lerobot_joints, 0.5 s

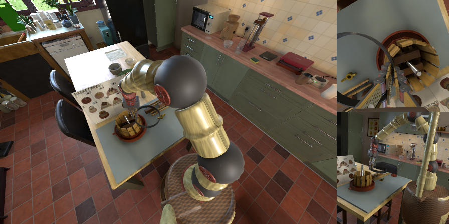R joints -24 9 26 96 6 46 -150, 534 247 223, 2 10 -100, 18 98 10, 5. Torso joints 356. Base. Camera 46 171 911, 53 -19 -82, -33 -94 0
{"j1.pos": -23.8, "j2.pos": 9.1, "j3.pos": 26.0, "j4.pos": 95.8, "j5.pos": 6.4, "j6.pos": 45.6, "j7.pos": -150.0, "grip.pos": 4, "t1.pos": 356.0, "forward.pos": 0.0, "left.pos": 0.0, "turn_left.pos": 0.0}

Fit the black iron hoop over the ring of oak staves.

{"j1.pos": -31.0, "j2.pos": 17.5, "j3.pos": 21.7, "j4.pos": 83.8, "j5.pos": 8.1, "j6.pos": 50.9, "j7.pos": -143.4, "grip.pos": 0, "t1.pos": 356.1, "forward.pos": 0.0, "left.pos": 0.1, "turn_left.pos": 0.0}
